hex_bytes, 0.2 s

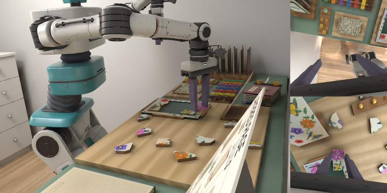R 171 333 918, -1 100 0, -81 -1 -59, 45. L 64 149 1451, 0 100 0, -15 0 -99, 128. Base. Camera 1203, -2 30 96, 100 7 0

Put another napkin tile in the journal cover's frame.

74A77B7FF80F7F13B9B93800800800800800800000800800800
